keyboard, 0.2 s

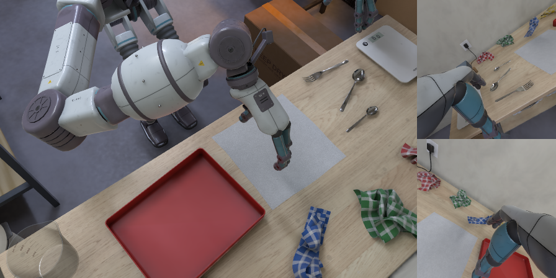R 127 733 426, 0 100 0, 58 0 -82, 119, tips 21 -14 152, 30 130 154, 6 130 155. L 420 777 902, 0 100 0, -58 0 82, 119, tips 22 14 152, 30 -130 154, 6 -130 154. Base. Camera 1790, 0 87 50, 100 0 0

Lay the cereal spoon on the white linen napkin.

R> a10 f1 x4 thumb 0 5 1 index 0 -5 1 middle 0 -6 0 L> d2 f2 s11 q1 x4 thumb 0 -5 1 index 0 5 1 middle 0 6 0
